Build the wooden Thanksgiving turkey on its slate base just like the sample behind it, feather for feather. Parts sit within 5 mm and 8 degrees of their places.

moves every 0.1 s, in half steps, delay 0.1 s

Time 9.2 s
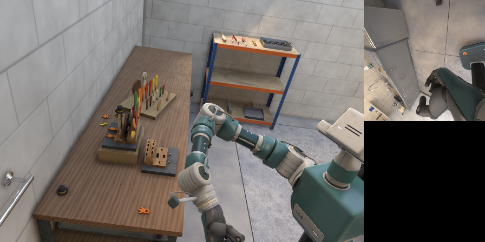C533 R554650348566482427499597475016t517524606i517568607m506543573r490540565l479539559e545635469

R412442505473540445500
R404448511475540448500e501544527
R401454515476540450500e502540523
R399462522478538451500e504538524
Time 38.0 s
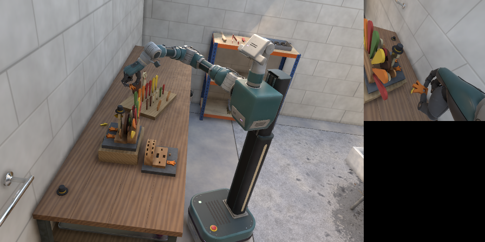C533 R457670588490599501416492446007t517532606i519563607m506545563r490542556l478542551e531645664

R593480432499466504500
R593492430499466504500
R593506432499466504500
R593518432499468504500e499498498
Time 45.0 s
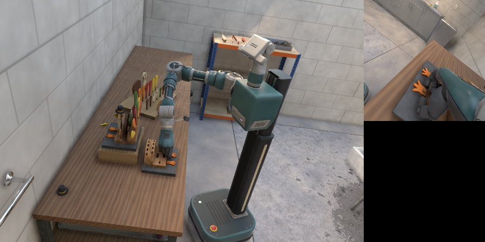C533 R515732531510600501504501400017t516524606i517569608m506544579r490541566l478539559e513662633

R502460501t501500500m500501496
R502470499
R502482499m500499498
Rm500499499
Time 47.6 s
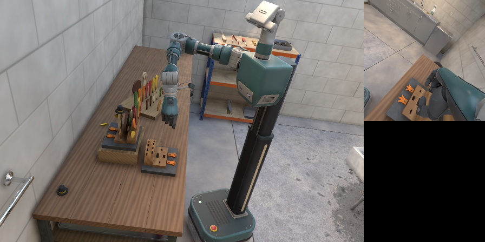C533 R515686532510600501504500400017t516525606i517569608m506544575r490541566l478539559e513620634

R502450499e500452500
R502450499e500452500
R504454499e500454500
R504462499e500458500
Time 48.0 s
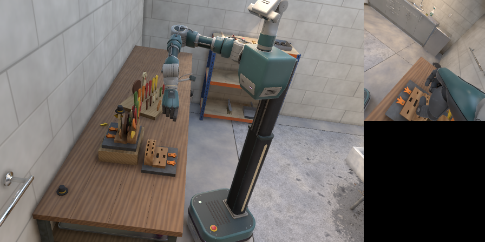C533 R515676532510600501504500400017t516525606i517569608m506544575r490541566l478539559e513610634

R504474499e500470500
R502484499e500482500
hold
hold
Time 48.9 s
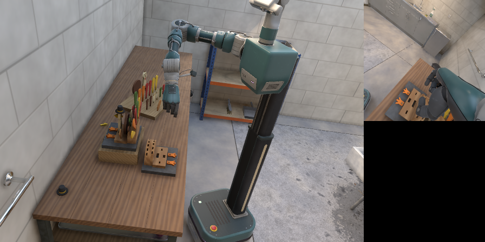C533 R515671532510600501504500400021t517522611i517574615m506543580r490541566l478539559e513603634

Rt500470509i504525506m500553540
Rt499479501i505511500m501545518
Rt498490499i504505499m501529503
Rm501514499
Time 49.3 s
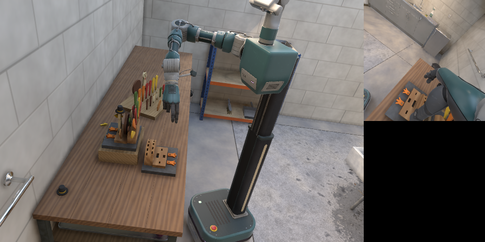C533 R515671532510600501504500400095t517489624i522603625m506596626r490541566l478539559e513603634

Ri501503499
R501490502t499506501i500492501m500493500
R498472508500502500500t500511501i500486501m500488500
R488462530500508500500t500515501i500486501m500488500
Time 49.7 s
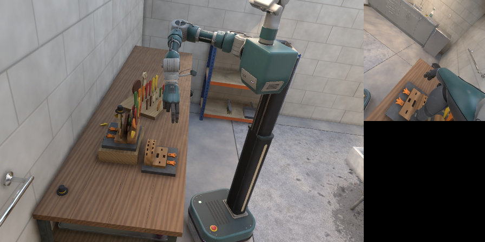C533 R514670532510600501504501400094t515491624i524600625m506601626r490541566l478539559e513603634

R474466565499514502500t500513500i500489500m500489500
R463480598499522502500t500512500i500489500m500488500
R457492613499528502500t500513500i500489500m500488500e555496602
R457502615502532501500t500513500i500489500m500488500
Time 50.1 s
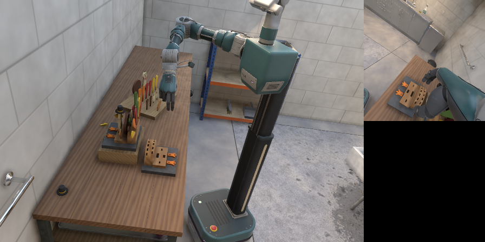C533 R508664546509600499493500400061t515508624i524584626m506585626r490541566l478539559e518601647

R458506611502536501500t500511500i500488500m500488500
R460510611501540502500t500508500i500494500m500495500
R459512613501544502500t500502500i500496500m500495500
R459512613501546502500t500503500m500497500
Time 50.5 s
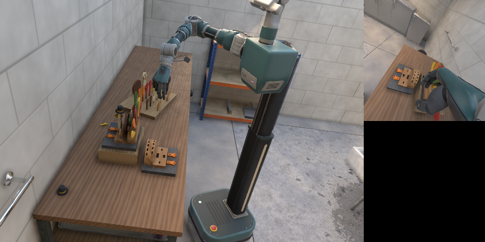C533 R499666569507600497467500406037t515521624i524572626m506574626r490541566l478539559e531602666

R459514613501548502500t500504499i500496499m500496499r500500499
R457516613501548502500t500501500i500499500m500499500r500499500
R457516613501550502500t500501500
R458518611501552502500t500499500
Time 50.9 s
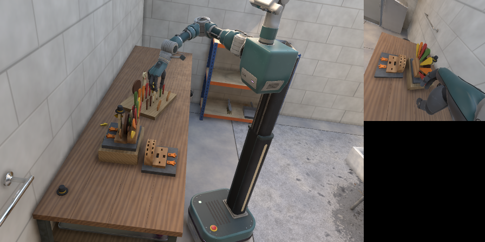C533 R490669592505600495438499421031t515524624i524570625m506570625r490540566l478539559e546604679

R460518611503554503500
R459520613503554503500r500501500
R459520613503552503500
R458520611503552503500
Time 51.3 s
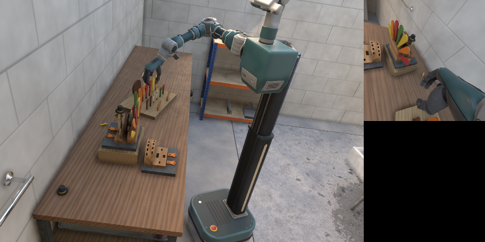C533 R481673615502600495414499450032t515523624i524570626m506571626r490540566l478539559e558606685

R458522611503552503500
R458522611501552502500
R460524611502550501500
R460526611504546501500
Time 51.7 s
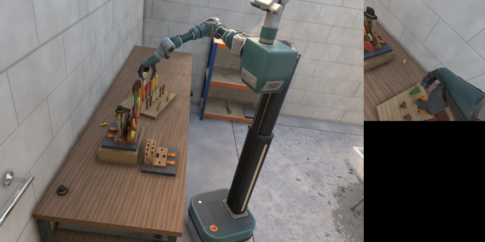C533 R471678638499600495401498483032t515523624i524570626m506571626r490541566l478539559e562606687

R460528611504544501500
R460530611504542501500
R458530609504540501500
R459534607504536501500
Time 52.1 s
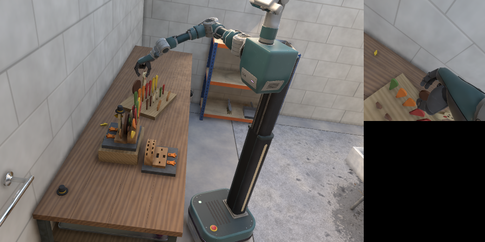C533 R462684661498600497401499514032t515523624i524570626m506571626r490541566l478539559e561606686

R459540605502530501500
R466546596502526501500
R473548576502520501500
R484544545502512501500e457504476
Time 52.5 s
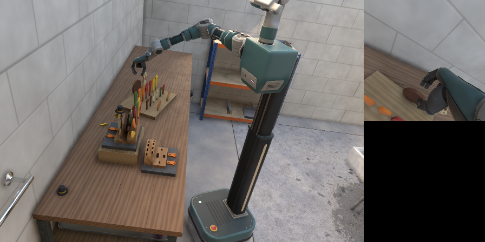C533 R454692681498600498406499534032t515523624i524570626m506571626r490541566l478539559e554608683

R493536519501506502500e460498479
R497520503501502502500e478498484
R505512497
hold
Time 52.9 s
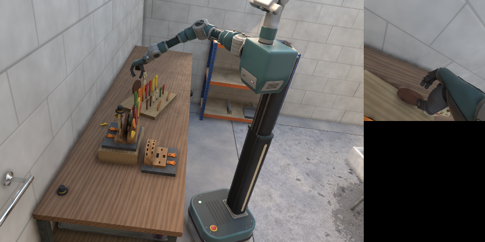C533 R451699686498600499407498538032t515523624i524570626m506571626r490541566l478539559e548609679

hold
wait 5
R505496497
hold
hold
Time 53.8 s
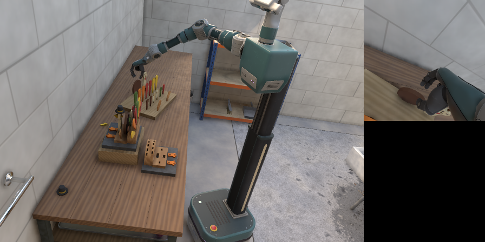C533 R452700686498600499407498538032t515523624i524570626m506571626r490541566l478539559e548609679

hold
R503524497
R501546496500498500500t500502501i500498500m500497500
R501554496t500503500i500497499m500498499
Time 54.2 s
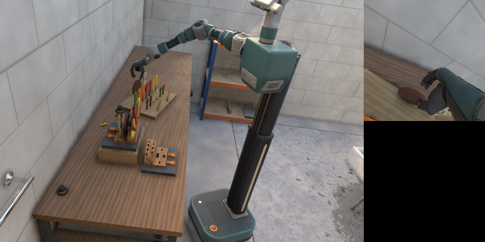C533 R452702686498600499408498538032t515523624i524570626m506571626r490541566l478539559e547609679

R501538496t501511498i499493498m500494498r500500498l501500498
R505520497t500503500i500498500m500499500r500499500l501500500
Rt499499501i500501501
Rr500500501l500500501
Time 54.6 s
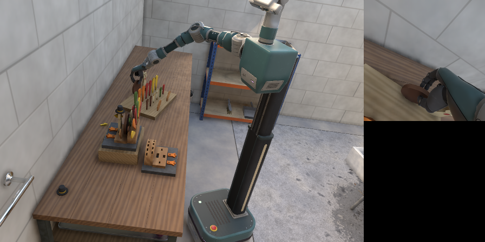C533 R451710686498600499407499537022t516529624i523566625m506567625r490540565l479539559e543612675

Rt499501500i500498500m500498500
Rt500506500i500494500m500495500
Rt500507500
Rt500506500i500495500m500495500
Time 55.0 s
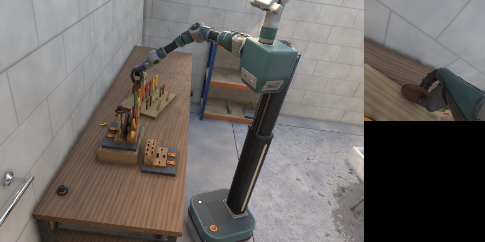C533 R451709686498600499407498537018t515530625i524563626m506564625r490540566l479539559e543612675

Rt500506500i500494500m500495500
Rt500506500i500494500m500495500
Rt500501500i500498500m500495500
Rt500503499i500497499m500499500
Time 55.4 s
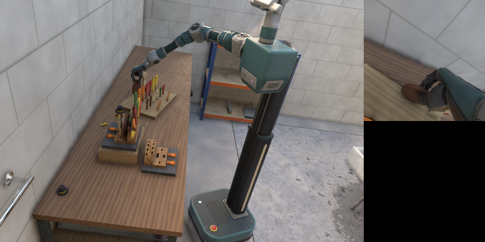C533 R451709686498600499407498537009t515535625i524558626m506559626r490540566l479539559e543612675

Rt501513496i499493498m500496498r500500499l500500499
Rt502523491i498489496m500492496r500500497l500500497
Rt503529488i497486495m499489494l501500497
Rt503527488i497486494r500500497
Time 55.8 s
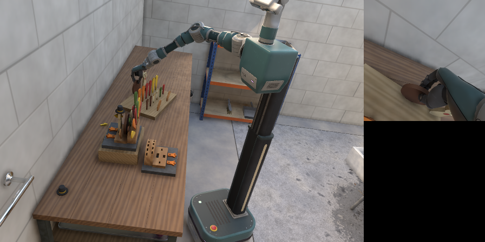C533 R451709686498600499407498537007t515536625i524558626m507558625r490540564l479539558e543612675

Ri497485494m499488494r500500497l501501498
Rl500500498
Rr500500497l500500498
Rr500500497l500500498
R505484497
R503462497r499501498l500501498
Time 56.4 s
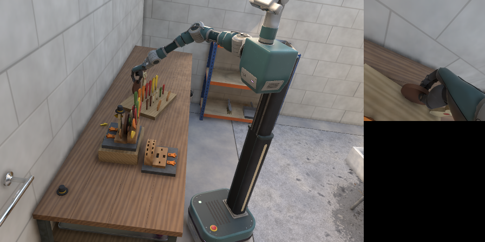C533 R451709686498600499407498537006t515536624i524557626m506558625r491540559l479540554e543612675

R503430495
R506404493
R509388484499498502500r500501498l500501499
R515388469499496502500
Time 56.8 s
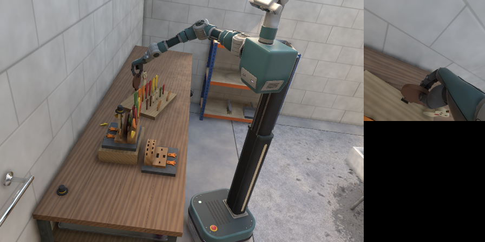C533 R451695685498600499407498537006t515536624i524557626m506558625r490541558l479541552e548609680

R522398450499496502500
R529410431499496502500r500502499
R535424416499496502500
R540436407499494504500
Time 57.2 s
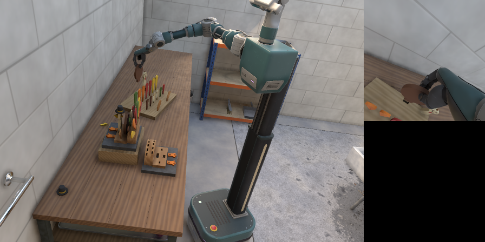C533 R456675675496600499406496534006t515537624i524557626m506558625r490542556l478541551e559606685

R544448400499494504500
R545458396499494504500
R545466394499494504500
R545472394499494504500
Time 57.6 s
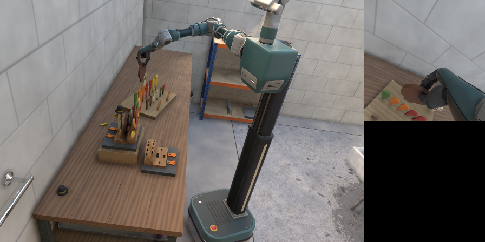C533 R464665655493600499405493531006t515537624i524557626m506558625r490543556l478541551e564605688

R548476393499494504500
R548480391498494506500
R548484391498494506500
R546488390498492506500
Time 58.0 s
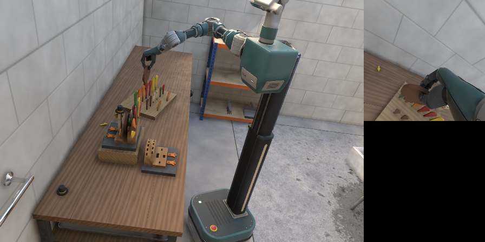C533 R473661634489599498404490527006t515537624i524557626m506558625r490543556l478541551e562605687

R546490390501492504500
R547494388501492504500
R547496388498494506500t504526489
R546498390498494506500
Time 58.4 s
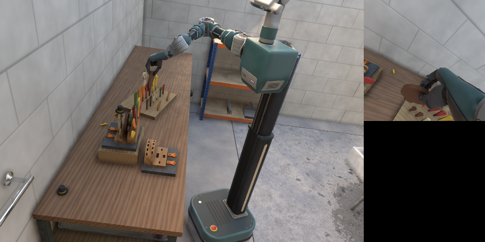C533 R482660613485599498404486522006t515537624i524557626m506558625r490543556l478541551e553605683

R546502390498492506500
R544504390498492506500
R544508390498492506500
R544510390498494506500
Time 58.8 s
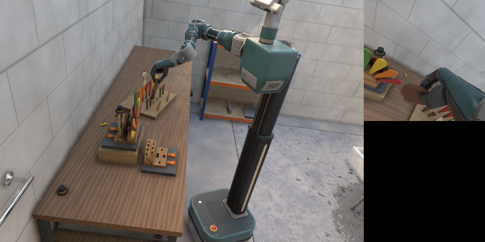C533 R490660591481598496403482518006t515536624i524557626m506558625r490543556l478541551e538607672

R544514390499494504500
R542516389498494506500
R542522391498492506500e423452371
R541526393499492504500e432440361
